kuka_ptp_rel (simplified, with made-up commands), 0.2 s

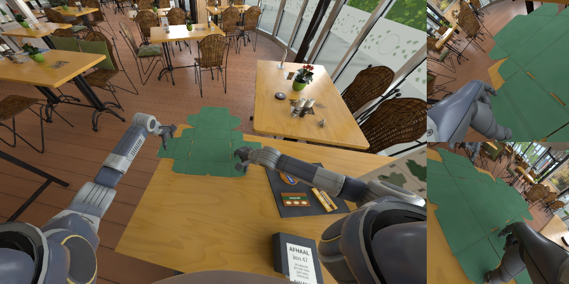R joints 62 60 -112 102 -149 47 -139, 470 -160 16, 0 0 -100, 94 35 0, 55, tips 14 -2 124, 15 94 125, 6 43 74, -10 40 66, -21 39 60. L joints 35 48 -58 68 36 -69 8, 605 215 44, -15 2 -99, -97 18 15, 53, tips 15 0 125, 15 -93 126, 6 -44 74, -10 -40 66, -21 -39 60. Torso joints 581. Base. Head -3 52. Camera 108 -3 656, 62 -3 -78, -5 -100 0

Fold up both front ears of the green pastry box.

R: PTP_REL {A1 -0.02, A2 -0.01, A3 0.02, A4 0.05, A5 -0.05, A6 0.07, A7 0.05}
R: GRIP(39.8)
R: SET_thumb({thumb_x 0.4, thumb_y 1.0, thumb_z 0.5})
L: PTP_REL {A1 -4.69, A2 4.65, A3 2.40, A4 -10.23, A5 2.20, A6 1.41, A7 -0.90}
